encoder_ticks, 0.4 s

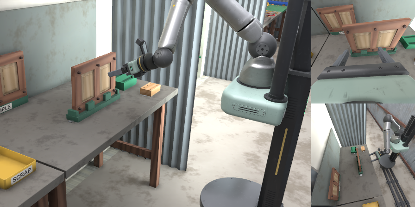R joints -11 46 41 119 -128 71 -38, 553 310 232, 91 0 -42, -1 -100 0, 90. Torso joints 479. Base. Camera -182 1503 690, 39 -83 -39, -89 -44 6
1922,2573,2519,3401,592,2851,1612,90,479,0,0,2048

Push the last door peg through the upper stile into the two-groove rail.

1911,2575,2522,3404,601,2861,1615,90,480,0,0,2048
